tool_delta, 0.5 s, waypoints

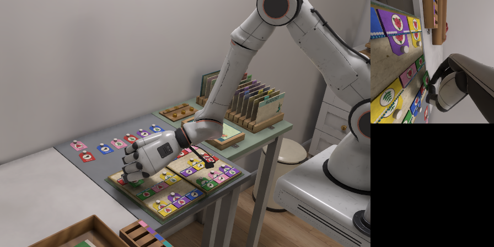R -103 782 1081, -67 65 36, -51 -5 -86, 0, tips 24 53 155, 26 79 157, 9 64 90, -14 61 80, -31 60 73. Base. Camera 825, 5 48 88, 100 -9 0

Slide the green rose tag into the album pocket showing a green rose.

R518505499499500500500t501506497i501494497m500500500r500500500l500500499 B499500500
